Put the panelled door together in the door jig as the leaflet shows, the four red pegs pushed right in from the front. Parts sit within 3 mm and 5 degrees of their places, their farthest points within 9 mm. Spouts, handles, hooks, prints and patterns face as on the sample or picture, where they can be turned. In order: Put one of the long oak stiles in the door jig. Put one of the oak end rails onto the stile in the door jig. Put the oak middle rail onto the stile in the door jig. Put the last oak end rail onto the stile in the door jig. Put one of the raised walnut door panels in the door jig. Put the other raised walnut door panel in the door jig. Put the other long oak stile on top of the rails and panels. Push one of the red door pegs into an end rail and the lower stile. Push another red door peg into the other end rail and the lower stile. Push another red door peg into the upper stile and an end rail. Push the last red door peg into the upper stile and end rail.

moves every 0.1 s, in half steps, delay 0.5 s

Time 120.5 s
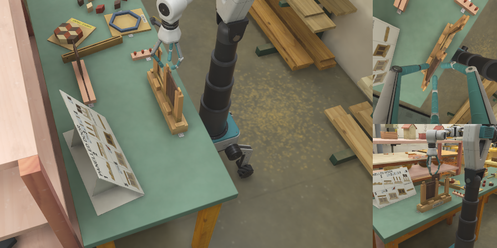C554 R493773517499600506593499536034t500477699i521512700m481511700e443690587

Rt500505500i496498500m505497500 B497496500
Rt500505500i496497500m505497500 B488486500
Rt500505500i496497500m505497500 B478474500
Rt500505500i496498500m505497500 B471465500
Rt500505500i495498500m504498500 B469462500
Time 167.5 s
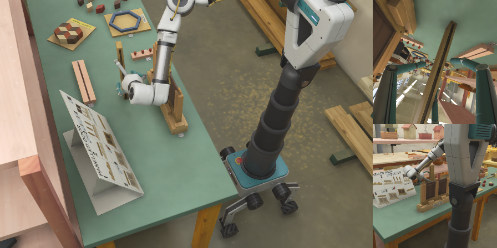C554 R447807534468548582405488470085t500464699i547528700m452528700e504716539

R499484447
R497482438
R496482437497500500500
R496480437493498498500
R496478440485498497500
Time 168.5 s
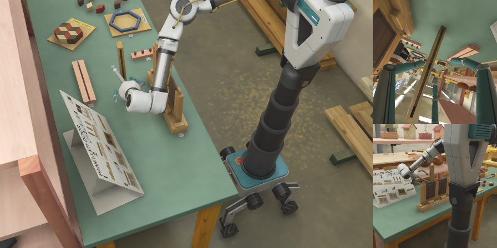C554 R445803520468549581405488470088t500460699i548528699m452528700e507716528

R491470453453494489500
R491472453453494489500
R491474453453494489500
R491474453453494489500
R491474453454494490500e495484555
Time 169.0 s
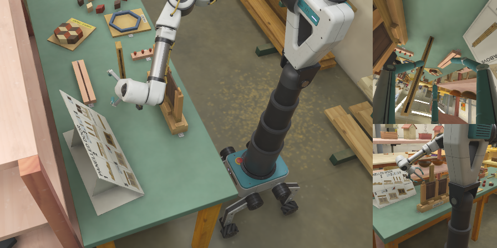C554 R443800508469569566406486470088t500460699i548528699m452528700e504707533

R490474455454494490500e498486555
R493476455454494490500
R491478456453494489500
R493478455453492489500
R490480455453492489500
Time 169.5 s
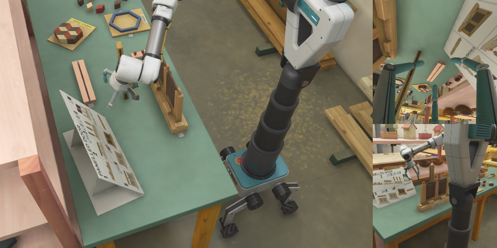C554 R441796496473589536406484471088t500460699i548528699m452528700e501701547

R490480455454494490500
R491480456456494489500
R493482459457494491500
R494484467467496493500
R496488478476498496500
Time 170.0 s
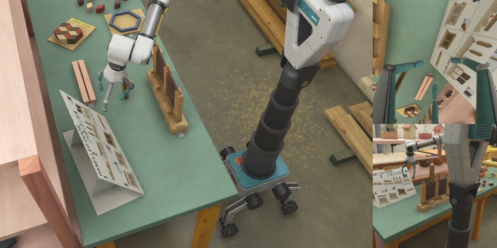C554 R439792484480598503406481473088t500460699i548528699m452528700e501699558

R497492487486498498500
hold
hold
hold
hold
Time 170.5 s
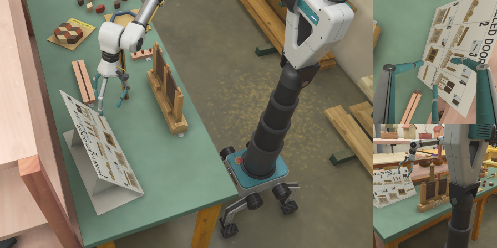C554 R437789473488595471405480474088t500460699i548528699m452528700e502703566

hold
R506498498
R506500498
hold
hold
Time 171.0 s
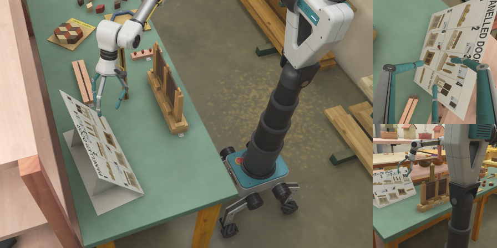C554 R436788471489593465405479475088t500460699i548528699m452528700e502704567

hold
hold
hold
hold
hold
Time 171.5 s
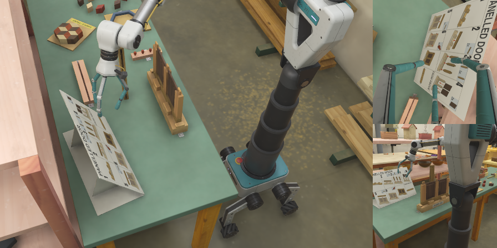C554 R437788471489593465405479475088t500460699i548528699m452528700e502705567

B500498500
B501492500
B502484500
B503477500
B504470500
R501498507 B504464500
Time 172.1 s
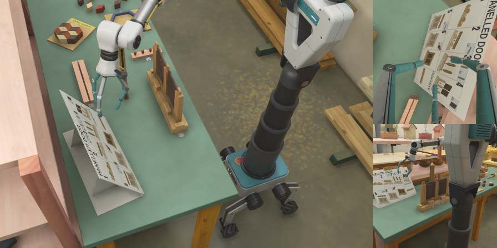C554 R437788471489593465405479475088t500460699i548528699m452528700e502705567

B505458500
B506453500
B506449500
B506445500
B507441500
